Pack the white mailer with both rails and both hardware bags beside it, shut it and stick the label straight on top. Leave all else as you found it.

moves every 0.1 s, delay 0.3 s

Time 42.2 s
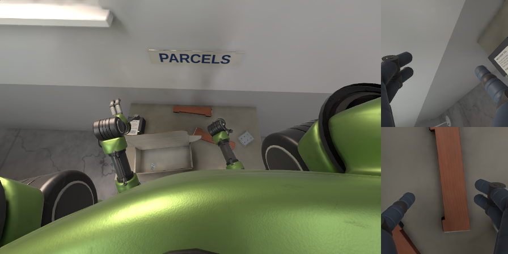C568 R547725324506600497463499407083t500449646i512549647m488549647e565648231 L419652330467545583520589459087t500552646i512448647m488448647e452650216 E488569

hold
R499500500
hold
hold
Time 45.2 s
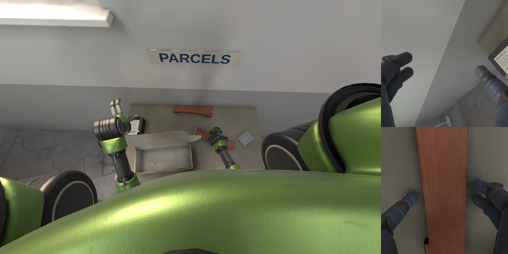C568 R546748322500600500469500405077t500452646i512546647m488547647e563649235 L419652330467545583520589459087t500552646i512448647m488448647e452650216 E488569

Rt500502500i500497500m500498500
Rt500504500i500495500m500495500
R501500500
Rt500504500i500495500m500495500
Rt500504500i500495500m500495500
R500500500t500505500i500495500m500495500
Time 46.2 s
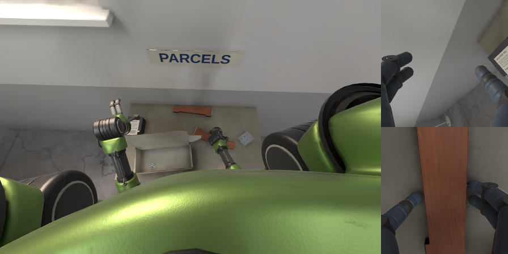C568 R546748323500600500469500405064t500459646i512539647m488540647e563649235 L419652330467545583520589459087t500552646i512448647m488448647e452650216 E488569

Rt500505500i500501500m500495500
Rt500501500i500501500m500495500
Rt500501500i500499500m500499500
Rt500511498i500491499m500492499
Rt500520495i500484497m500485497
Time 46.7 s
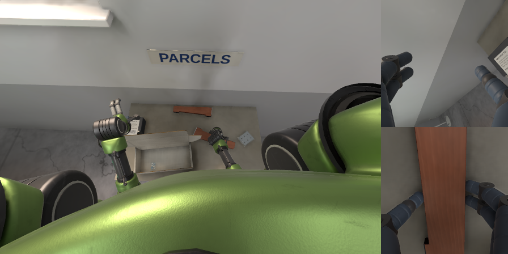C568 R546748323500600500469500405055t500463646i512536647m488535647e563649235 L419652330467545583520589459087t500552646i512448647m488448647e452650216 E488569

Rt500527491i500480495m500480495
Rt500525492i500480495m500480495
R500500500501500500500t500525493i500478495m500478495
Rt500524493
hold
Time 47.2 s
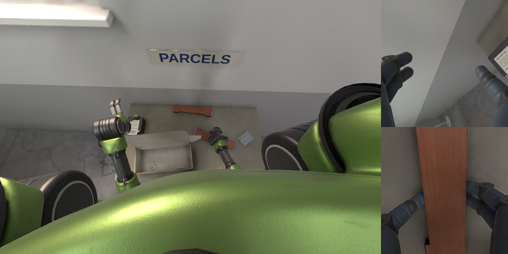C568 R546748323500600500469500405051t500467645i512535646m488535646e563649235 L419652330467545583520589459087t500552646i512448647m488448647e452650216 E488569

hold
R503492493498497497500
R506483485496494494500
R510472470493489491500
R513463458492487490500
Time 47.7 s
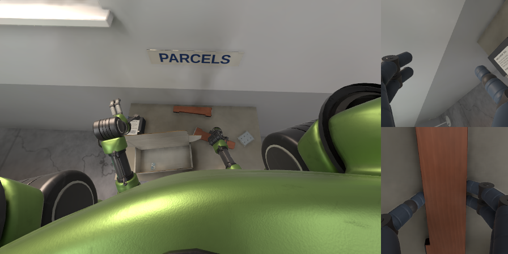C568 R546748323500600500469500405051t500467645i512535646m488535646e563649234 L419652330467545583520589459087t500552646i512448647m488448647e452650216 E488569

R514458449492486490500
R512455446492486492500
R506453446492487494500
R498452448493488497500
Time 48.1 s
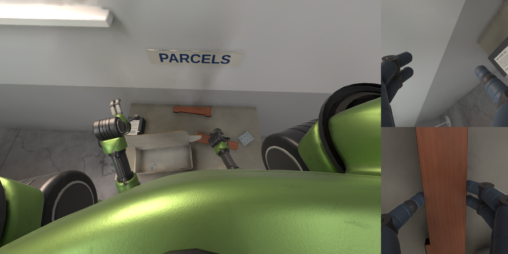C568 R549739312511599493481495402051t500467645i512535646m488535646e569645223 L419652330467545583520589459087t500552646i512448647m488448647e452650216 E488569

R486453452494490500500
R474455457496492503500
R459460465497494505500
R447466474499496507500
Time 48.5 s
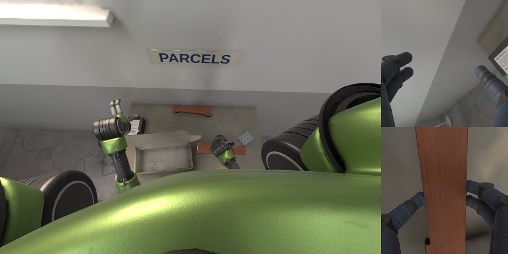C568 R551723295519597488495488401051t500467645i512535646m488535646e585636215 L419652330467545583520589459087t500552646i512448647m488448647e452650217 E488569

R437475483500498508500
R431483490501499509500
R427490495501500508500
R426495498502500508500
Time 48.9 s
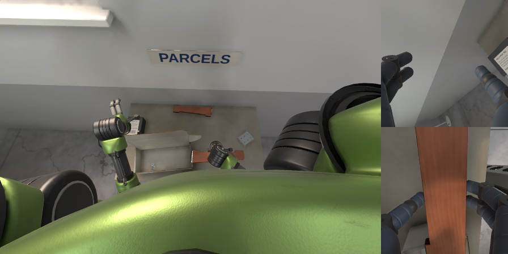C568 R537710283514598487503486401051t500467645i512535646m488535646e603635234 L419652330467545583520589459087t500552646i512448647m488448647e451650217 E488569

R427500500503500507500
R428504502503500506500
R429507504504500505500
R429509505504499504500
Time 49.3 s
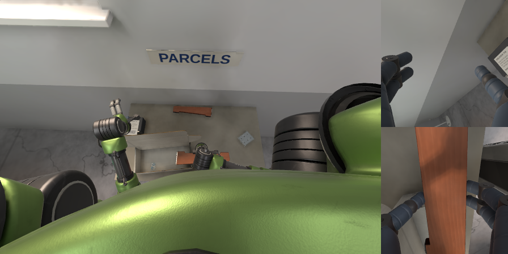C568 R514707281505599489505489401051t500467645i512535646m488535646e593644249 L419652330467545583520589459087t500552646i512448647m488448647e452650216 E488569

R430512506504499503500
R431515506504498502500
R432518506504498501500
R436519505504498500500
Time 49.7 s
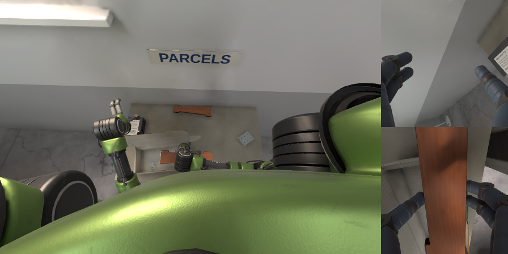C568 R489710283500600493506493400051t500467645i512535646m488535646e573651256 L419652330467545583520589459087t500552646i512448647m488448647e452650216 E488569

R448519505504498500500
R463516503504498500500
R480510501502498500500
R492504500
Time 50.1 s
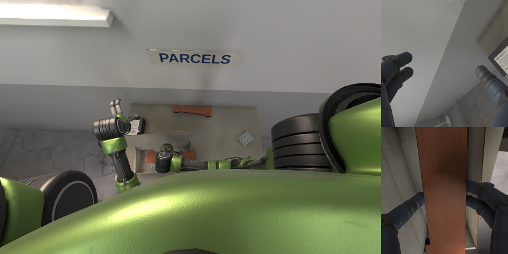C568 R467716285500600498508498400051t500467645i512535646m488535646e552652259 L419652330467545583520589459087t500552646i512448647m488448647e452650216 E488569

hold
hold
hold
hold
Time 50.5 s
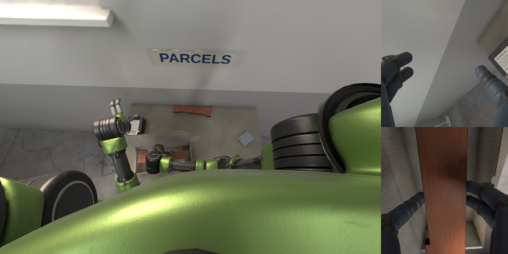C568 R460720286501600500510500401051t500467645i512535646m488535646e546652259 L419652330467545583520589459087t500552646i512448647m488448647e452650216 E488569

R499507501501499500500
R498516502501498500500
R498528502
R499535501
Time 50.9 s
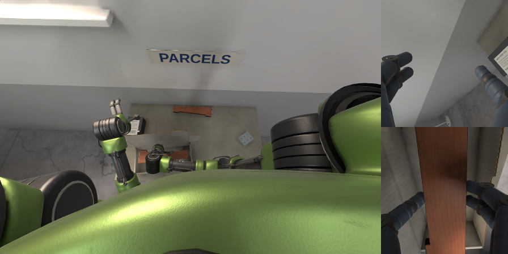C568 R459720286500600500510500401051t500467645i512535646m488535646e546652259 L419652330467545583520589459087t500552646i512448647m488448647e452650216 E488569

R500539501
R500540500
R501537500
R501532499
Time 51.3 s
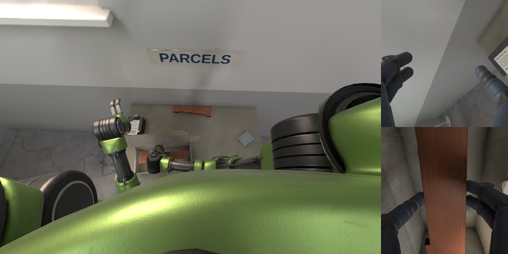C568 R459730287501600501512501401051t500467645i512535646m488535646e543652260 L419652330467545583520589459087t500552646i512448647m488448647e452650216 E488569

R501525499
R501519499t500518496i500483496m500483496
R501511499t500506499i500494499m500494499
Rt500499500i500501500m500501500
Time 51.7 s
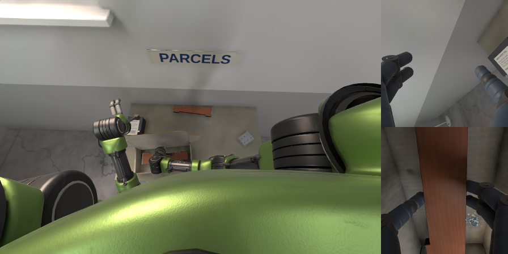C568 R459742287501600501512501401051t500467645i512535646m488535646e538651260 L419652330467545583520589459087t500552646i512448647m488448647e452650216 E488569

Rt500498500i500502500m500502500
Rt500498500i500504500m500504500
Rt500497500i500504500m500504500
Rt500493500i500506500m500506500
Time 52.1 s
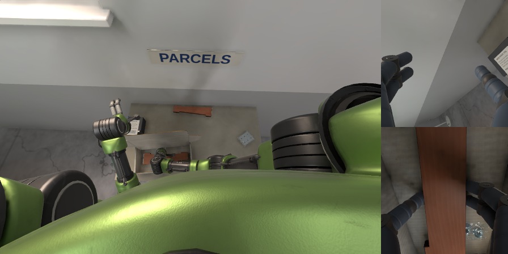C568 R459746287500600501512501401054t500464645i512536647m488536646e537651260 L419652330467545583520589459087t500552646i512448647m488448647e452650216 E488569

Ri500504500m500504500
Rt500496500
hold
hold
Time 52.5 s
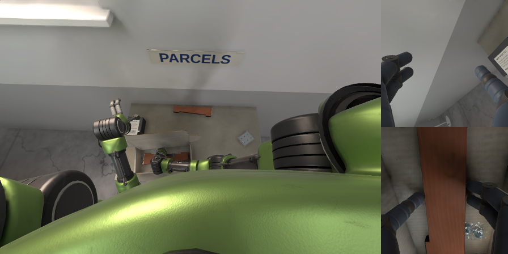C568 R459746287500600501512501401063t500460645i512540647m488540646e537651260 L419652330467545583520589459087t500552646i512448647m488448647e452650216 E488569

hold
hold
hold
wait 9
R501489499
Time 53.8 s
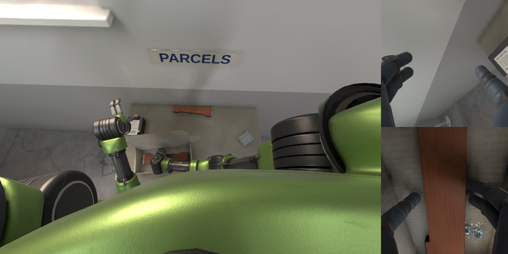C568 R459746287500600501512501401067t500457645i512542646m488542646e537651260 L419652330467545583520589459087t500552646i512448647m488448647e452650216 E488569

R501477499
R502460499
R506449498500501500500
R517444495500502500500
R531445492500504500500
R544450490501505500500
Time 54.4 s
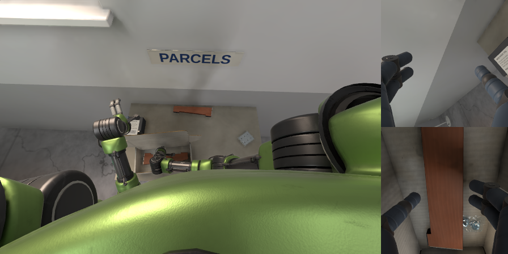C568 R459738287500600501512501401067t500457645i512542646m488542646e542652260 L419652330467545583520589459087t500552646i512448647m488448647e452650216 E488569

R551453490501505501500t500496500i500504500m500504500
R554455491501505500500t500488500i500512500m500512500
R555455493500505500500t500480500i500520500m500520500
R554455497500504500500t500481500i500519500m500519500
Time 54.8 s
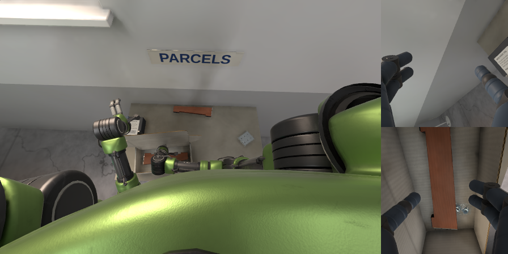C568 R469720284500600501508501400067t500457645i512542646m488542646e558652258 L419652330467545583520589459087t500552646i512448647m488448647e452650216 E488569

R554455500500504500500t500488500
R553455505501504500500
R551455510501504499500
R548455519500503499500
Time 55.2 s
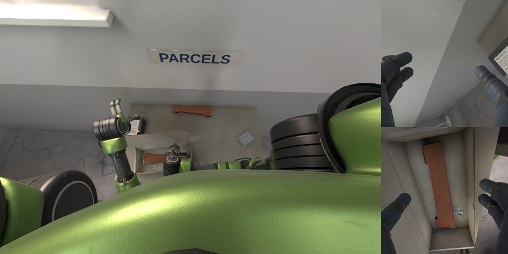C568 R487704283498600502502502400106t500438645i512561647m488561647e576650257 L419652330467545583520589459087t500552646i512448647m488448647e452650216 E488569

R544456527500503499500
R538461538
R531467547500502499500
R522476557
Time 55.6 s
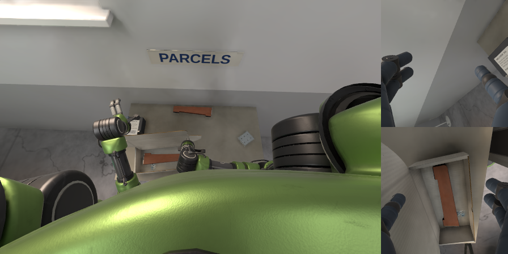C568 R503689287499600502498502400112t500435645i512564647m488564647e588646251 L419652330467545583520589459087t500552646i512448647m488448647e452650216 E488569

R514485563500500499500
R507496568500500499500
R502505569
R498514569500500499500
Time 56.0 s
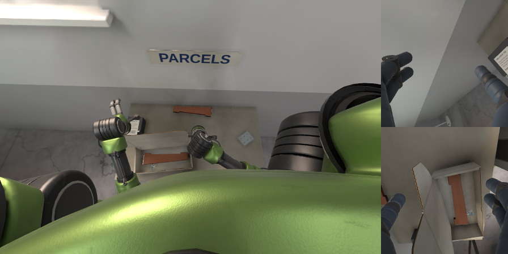C568 R513678304499600501496501400112t500435645i512564647m488564647e580647240 L419652330467545583520589459087t500552646i512448647m488448647e451650216 E488569

R496520567
R495526565
R494530562
R493534560
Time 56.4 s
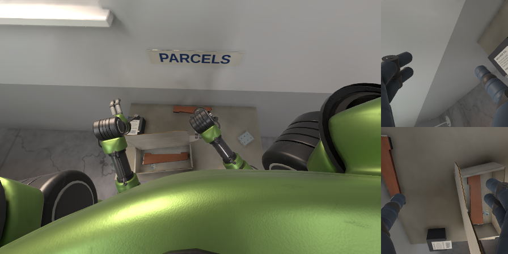C568 R514680326500600500496500400112t500435645i512564647m488564647e564651247 L419652330467545583520589459087t500552646i512448647m488448647e452650216 E488569

R493537557
R493541555
R493545552
R494548549
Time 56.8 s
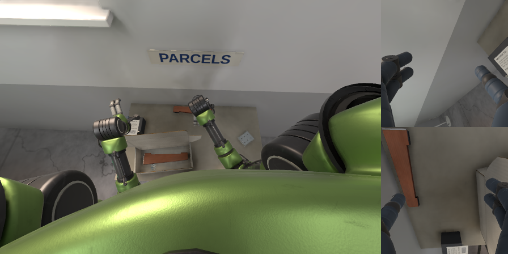C568 R513690347501600500496500400112t500435645i512564647m488564647e554652259 L419652330467545583520589459087t500552646i512448647m488448647e452650216 E488569

R494551546
R495554540
R496555534
R497548524
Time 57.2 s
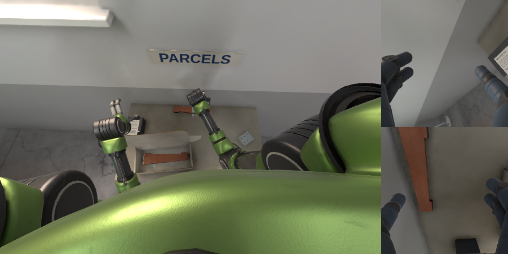C568 R511705365501600500496500400112t500435645i512564647m488564647e548651272 L419652330467545583520589459087t500552646i512448647m488448647e452650216 E488569

R498537514
R499522506
hold
hold
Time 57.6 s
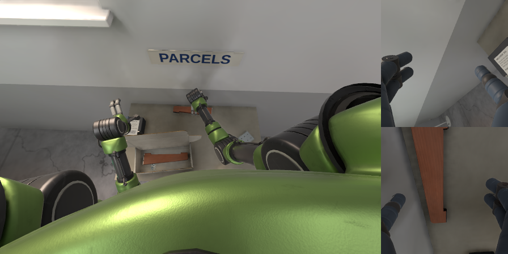C568 R510723376501600500496500400112t500435645i512564647m488564647e544648283 L419652330467545583520589459087t500552646i512448647m488448647e452650216 E488569

hold
hold
R500500499
R500505499t500503500i500499500m500499500
